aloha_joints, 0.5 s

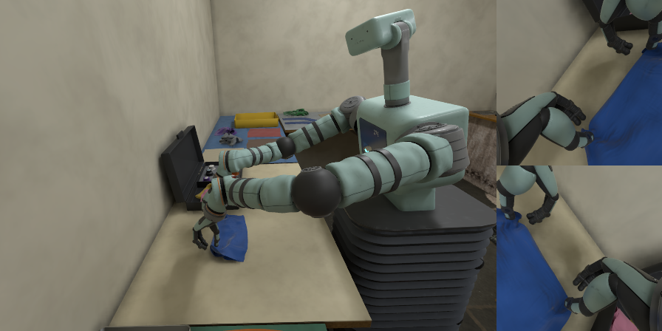R joints 70 19 -43 65 63 -92 64, 635 -31 38, -18 -3 -98, 97 19 -18, 23, tips 13 22 104, 17 57 105, 3 57 105. L joints 88 44 -86 75 86 -62 68, 634 131 33, -19 3 -98, -97 15 19, 22, tips 13 -22 104, 17 -57 105, 4 -57 105. Torso joints 186. Base. Camera 491 771 548, 2 -93 -38, -100 -1 -4
[1.536, 0.764, -1.509, 1.309, 1.504, -1.089, 1.180, 0.27, 0.013, -0.022, 0.104, 0.017, -0.057, 0.105, 0.004, -0.057, 0.105, 1.229, 0.328, -0.752, 1.141, 1.107, -1.598, 1.120, 0.28, 0.013, 0.022, 0.104, 0.017, 0.057, 0.105, 0.003, 0.057, 0.105, 0.186, 0.000, 0.000, 0.000]

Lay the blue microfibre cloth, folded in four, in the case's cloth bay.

[1.565, 0.947, -1.470, 1.546, 1.390, -1.060, 1.223, 0.27, 0.013, -0.022, 0.104, 0.017, -0.057, 0.105, 0.004, -0.057, 0.106, 1.219, 0.411, -0.718, 1.325, 1.168, -1.536, 0.883, 0.28, 0.013, 0.022, 0.104, 0.018, 0.058, 0.105, 0.003, 0.057, 0.106, 0.186, 0.000, 0.000, 0.000]
